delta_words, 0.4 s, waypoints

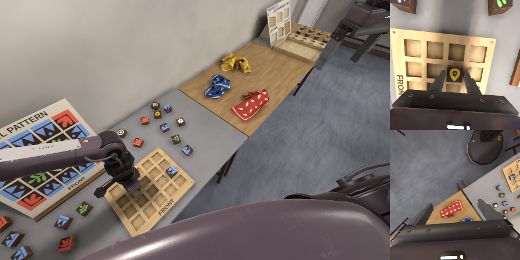R 382 233 394, 0 100 0, -96 0 -28, 110. L -259 671 183, -10 99 -10, -72 0 69, 46. Base. Camera 1515, 0 81 58, 100 0 0

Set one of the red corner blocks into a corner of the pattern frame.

R right 0 L left 31 up 22 near 29 tipaway 1 cw 5 tipright 1 open 14 B500500500
